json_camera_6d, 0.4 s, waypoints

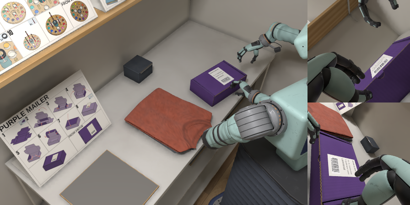R 463 -209 1554, -12 72 69, -99 -13 -3, 46, tips 12 10 104, 18 69 105, 4 69 105. L 395 -60 1499, -37 15 92, 43 90 3, 23, tips 12 -21 105, 18 -57 105, 3 -57 106. Base. Camera 1140, 0 -69 -72
{"right": {"position": [0.463, -0.209, 1.554], "rotation": [-0.073, 0.683, -0.727, -0.991, -0.134, -0.027], "gripper": 0.046, "thumb": [0.012, 0.010, 0.104], "index": [0.018, 0.069, 0.105], "middle": [0.004, 0.069, 0.105]}, "left": {"position": [0.395, -0.060, 1.499], "rotation": [0.823, -0.408, 0.395, 0.435, 0.900, 0.026], "gripper": 0.023, "thumb": [0.012, -0.021, 0.105], "index": [0.018, -0.057, 0.105], "middle": [0.003, -0.057, 0.106]}, "base": [0.000, 0.000, 0.000]}

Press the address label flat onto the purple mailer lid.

{"right": {"position": [0.517, -0.245, 1.555], "rotation": [-0.096, 0.718, -0.689, -0.981, -0.186, -0.058], "gripper": 0.055, "thumb": [0.012, 0.005, 0.104], "index": [0.018, 0.073, 0.105], "middle": [0.004, 0.074, 0.105]}, "left": {"position": [0.357, -0.069, 1.447], "rotation": [0.861, -0.366, 0.352, 0.447, 0.876, -0.182], "gripper": 0.034, "thumb": [0.013, -0.015, 0.105], "index": [0.018, -0.064, 0.105], "middle": [0.003, -0.064, 0.106]}, "base": [0.000, 0.000, 0.000]}
